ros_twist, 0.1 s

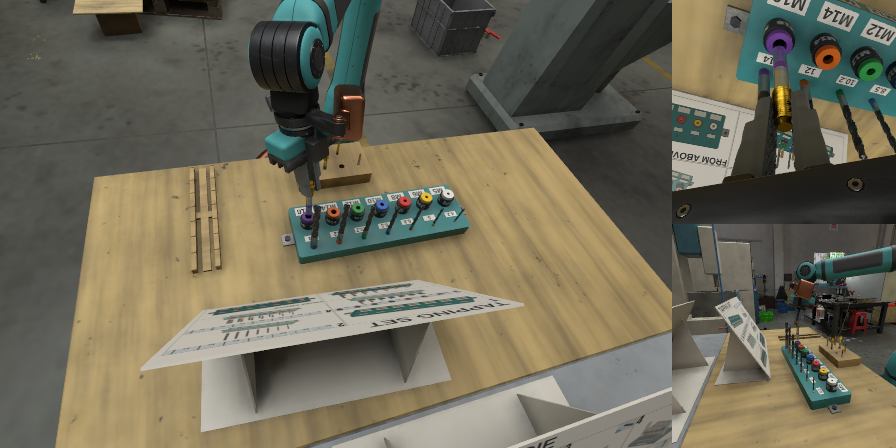R 398 -253 153, 24 9 -97, -34 94 0, 12. Camera 751 -438 627, -46 33 -83, 45 89 11

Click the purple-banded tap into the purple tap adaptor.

twist: {linear: {x: 0.000, y: 0.000, z: 0.000}, angular: {x: 0.00, y: 0.00, z: 0.00}}
gripper: {position: 0.000}
